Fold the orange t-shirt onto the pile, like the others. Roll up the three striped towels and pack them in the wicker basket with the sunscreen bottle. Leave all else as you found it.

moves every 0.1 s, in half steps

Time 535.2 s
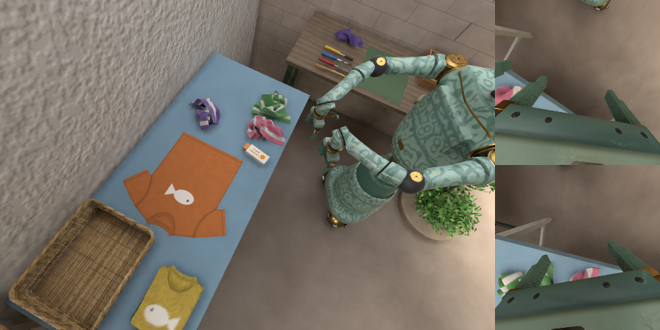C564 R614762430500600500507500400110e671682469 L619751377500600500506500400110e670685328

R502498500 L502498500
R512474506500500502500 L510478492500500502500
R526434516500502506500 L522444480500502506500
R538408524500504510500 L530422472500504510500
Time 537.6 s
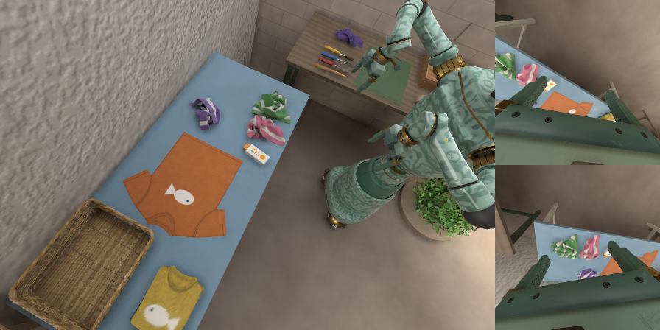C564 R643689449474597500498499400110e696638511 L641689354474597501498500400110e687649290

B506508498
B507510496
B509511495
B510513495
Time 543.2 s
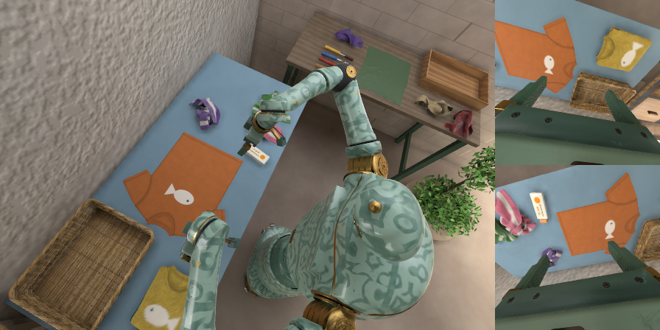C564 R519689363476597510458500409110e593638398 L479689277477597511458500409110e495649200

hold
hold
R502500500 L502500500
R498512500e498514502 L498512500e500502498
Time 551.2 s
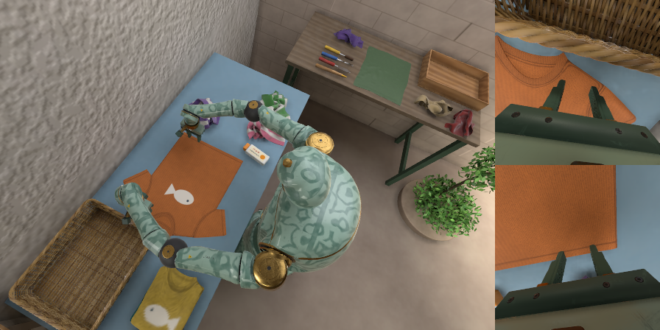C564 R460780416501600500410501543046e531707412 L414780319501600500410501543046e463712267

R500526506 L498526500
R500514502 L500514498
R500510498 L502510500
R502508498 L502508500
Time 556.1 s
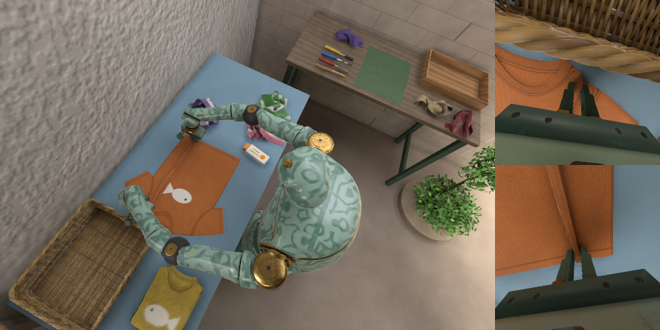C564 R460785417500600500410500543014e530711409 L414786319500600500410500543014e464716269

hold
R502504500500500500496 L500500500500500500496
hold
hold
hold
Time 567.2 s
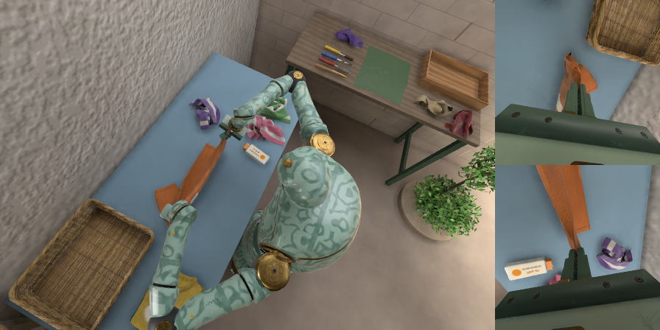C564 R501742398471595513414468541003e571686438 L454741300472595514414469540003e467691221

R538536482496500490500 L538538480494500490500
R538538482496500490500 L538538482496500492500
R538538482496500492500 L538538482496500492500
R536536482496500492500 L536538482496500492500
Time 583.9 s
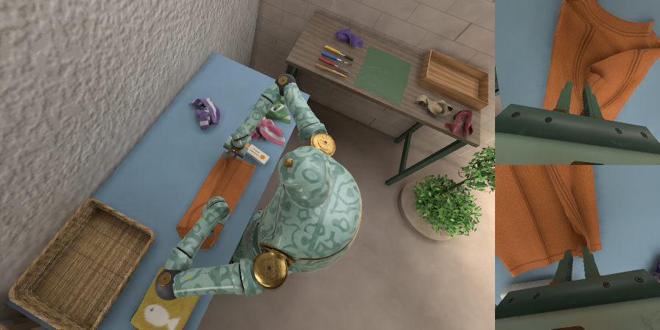C564 R510780394486599506412484545020e562689435 L491779310492600504409491541021e463713245

R478448502492514486500 L496450514496486490500
R478448502492514486506 L496448514496486490505
R478448502494516488500 L496450516496484492500
R476450502494516488500 L496452516498484492500
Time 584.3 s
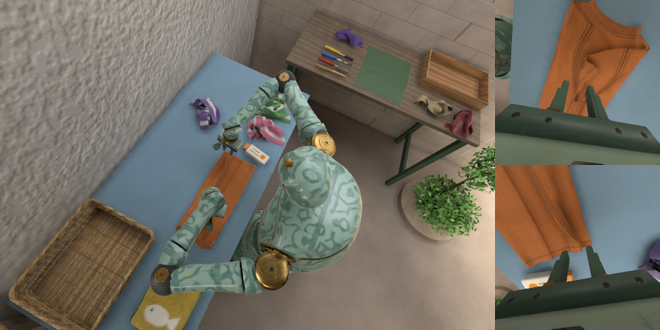C564 R504767394497600501418497557033e560683434 L490767314499600500404499529033e461704249

R474460502496522492500 L496460518500478494500
R472472498498530498504 L494472518500470498504
R472478498500534500500 L494478518498466500500
R472478498502534500500 L494478518500466500500
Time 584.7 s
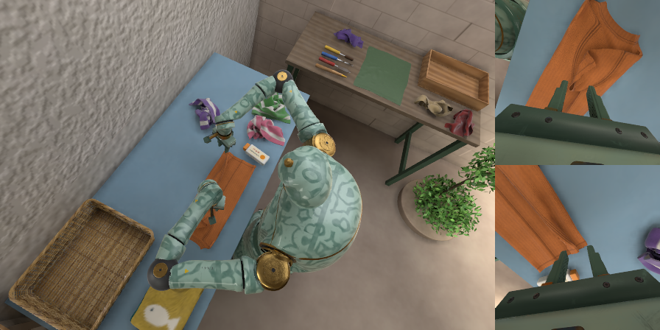C564 R498761394500600500433500574037e556681432 L489761318500600500400500506037e460698252

R472476500502534500500 L494476518500466500500
R472476498500534500503 L494476518500466500503
R472478498500534502500 L494478518500466500500
R474480498500530502500 L494478516500470500500
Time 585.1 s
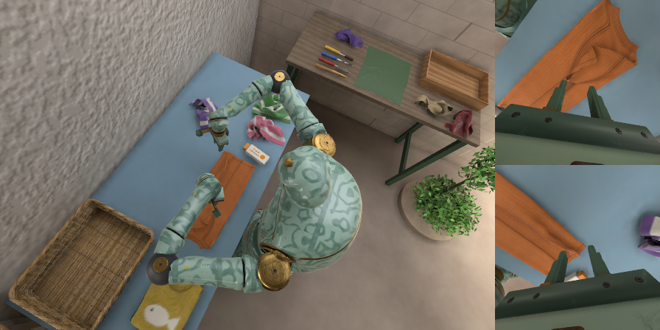C564 R491756394500600500454500589040e552680429 L487756322501600500402501480040e460692256

R484486498500518500500 L496486510500482500500
hold
hold
hold
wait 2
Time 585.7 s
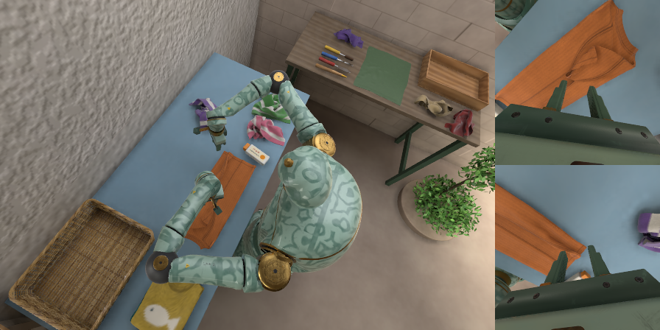C564 R490754394500600500459500591040e551679429 L487755323501600500403501475040e460690257

B497494506
B491484515
B487475524
B483468530
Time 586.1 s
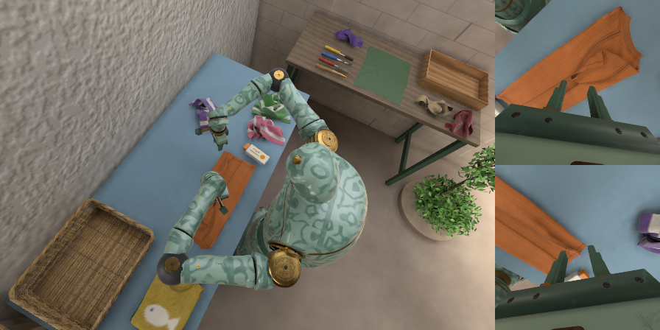C564 R493754394500600500454500589040e551679431 L493754323501600500405501470040e468690256

B481464534
B482464535
B484468532
L500500500 B487475525
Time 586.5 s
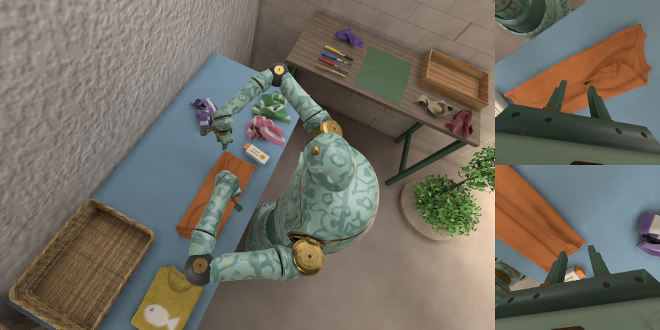C564 R496754395500600500446500584040e551679438 L503754324501600500408501461040e486690255

B491484515
hold
hold
hold
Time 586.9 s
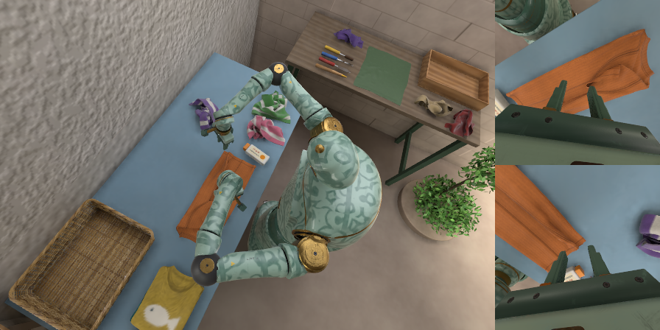C564 R497755395500600500444500583040e551679440 L506755325501600500409501459040e491690255

hold
hold
hold
hold
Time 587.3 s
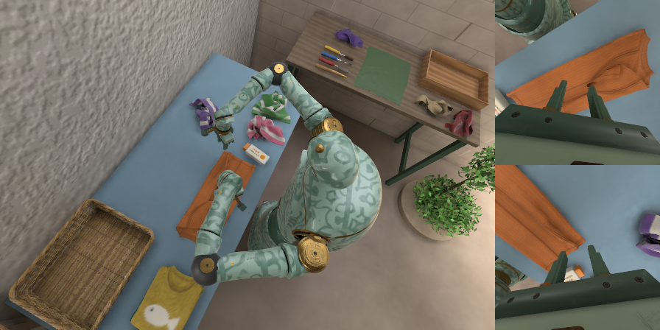C564 R497755395500600500444500583040e551679440 L506755325501600500409501459040e491690255

R502510500500514500500 L516510526500490500500
R504520502500528500497 L532520552500480500497
R504524504500534500500 L536524562500478500500
R504524502500534500500 L534524562500478500500
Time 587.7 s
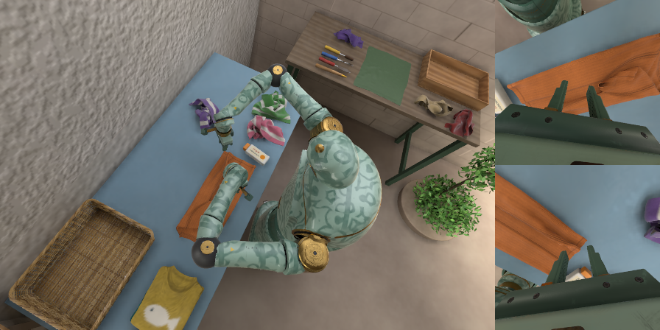C564 R498759396500600500462501592037e551682440 L512759336501600500415500447037e490691266

R504524498500534500500 L536524558500478500500
R504524500500534500500 L536524560502478500500
R504524502502534502500 L536524562502476502500
R506524502502532500497 L536524560502476500497e516520566
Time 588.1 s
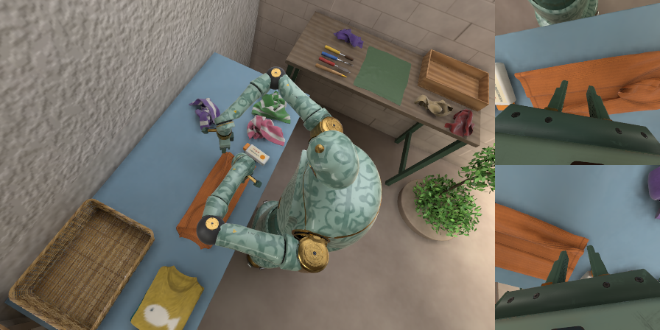C564 R499765396500600500487500599035e551686441 L520765349500600499426500432037e492692283

R506524500500532500500 L536524560502478500500
R504524500500534500500 L534524560502478500500
R504524502500534500500 L534524560502478500500
R504524502500532500500 L536524560502478500500
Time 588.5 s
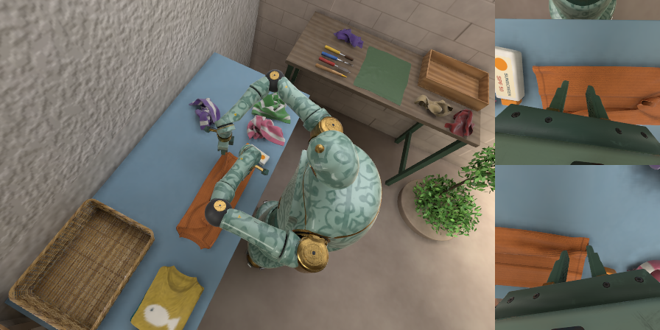C564 R499770396501600500513500599034e551690441 L527770363501600500439500421034e498696298

R504524500500532502500 L536524560500478500500
R504524500500534502497 L536524560500478502500
R504524500500534500500 L534524560502476502500
R504522500502530500500 L532522556502478500500
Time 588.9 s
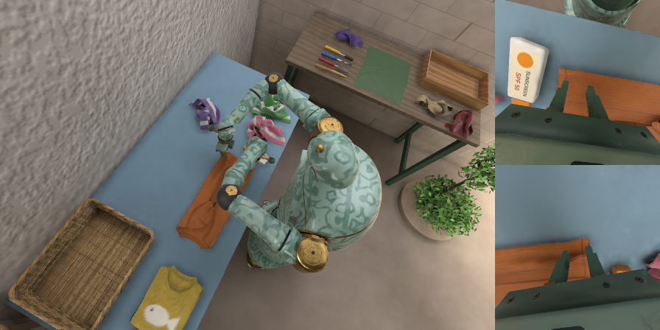C564 R500776396500600500538500592031e551695441 L535776376500600499454499411034e506700312

R502512500502518500500 L520512534502488500500
R502504500500506500500 L508502512502496500500
hold
hold
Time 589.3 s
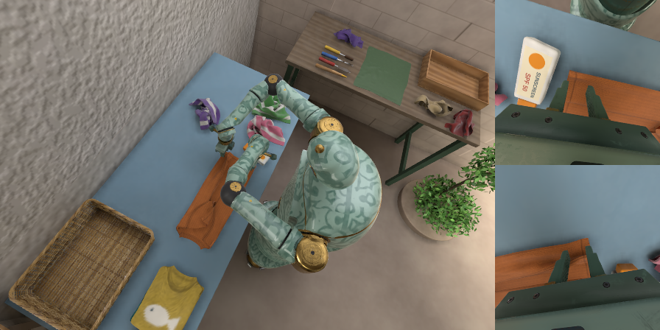C564 R500777396500600500543500590031e551696441 L536777379500600500457500410034e510701316

hold
hold
R500510500 L500512496
R502522500 L498524494
R502528498 L498528492
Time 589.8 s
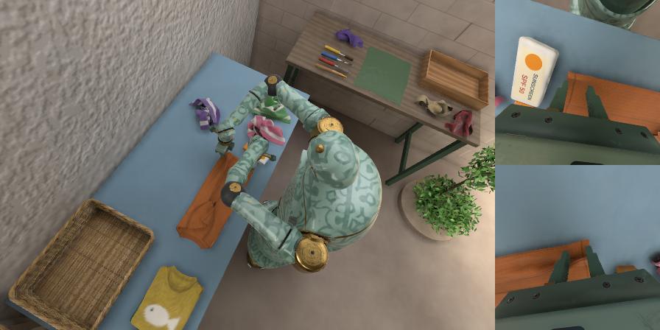C564 R500780396500600500543500590031e551697441 L536780378500600500457500410034e509703315

R502526498 L500526492
R502518498 L500520496
R502512500 L500512498
R502508500 L500510500500500500497
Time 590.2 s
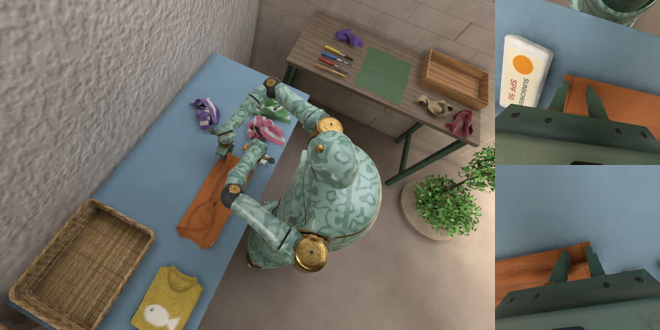C564 R500784396500600500543500590031e550700440 L536784377500600500457500410034e510706315

R500508500 L500510500
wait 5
L500504500
hold
hold
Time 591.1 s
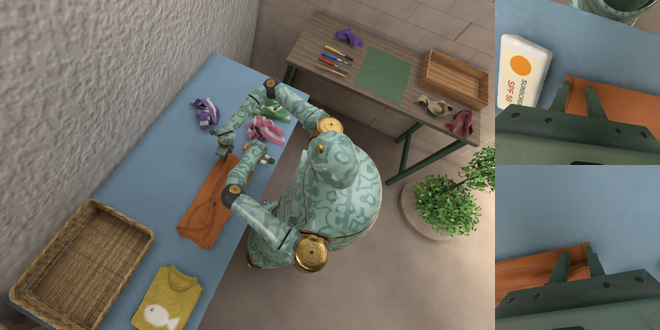C564 R500785396500600500543500590031e550700440 L536786378500600500457500410031e510707315

R500502498500500500495 L500504498500500500495
R500502496500500500490 L500504496500500500490
R500504496500500500490 L498504494
R500502496500500500496 L498504494500500500496
